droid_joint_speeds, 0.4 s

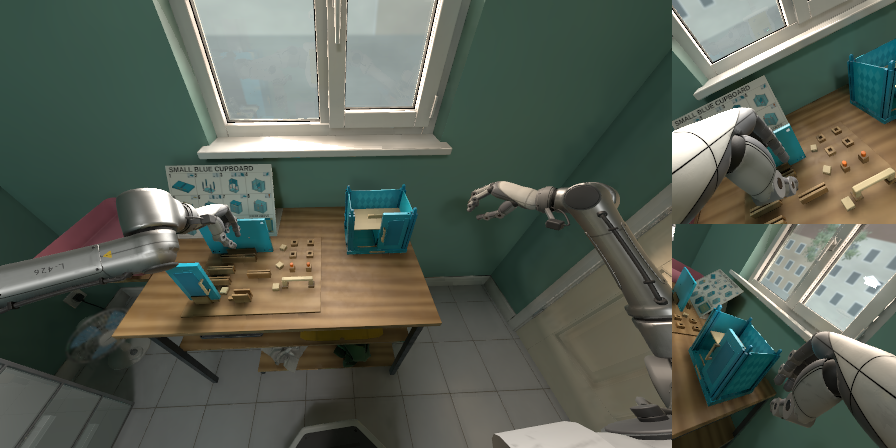R joints 7 58 15 104 88 -60 -26, 612 -499 263, 36 23 -90, 76 49 43, 18, tips 16 33 134, 25 68 135, 6 68 136, -11 68 131. L joints 50 72 -59 132 42 -61 79, 595 216 252, 4 -21 -98, -100 8 -5, 12, tips 15 -30 134, 17 -70 135, 7 -47 80, -11 -43 71. Torso joints 751. Base. Head -7 42. Camera 138 -11 696, 73 -9 -67, -12 -99 0

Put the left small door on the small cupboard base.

[0.00, 0.00, 0.00, 0.00, 0.00, 0.00, 0.00, 0.82, 0.000, 0.000, 0.000, 0.000, 0.000, 0.000, 0.000, 0.000, 0.000, 0.000, 0.000, 0.000, -0.32, 0.57, 0.05, -0.02, 0.08, 0.56, -0.25, 0.89, 0.000, 0.000, 0.000, 0.000, 0.000, 0.000, 0.000, 0.000, 0.000, 0.000, 0.000, 0.000, 0.000, 0.000, 0.000, 0.000, 0.00, 0.00]
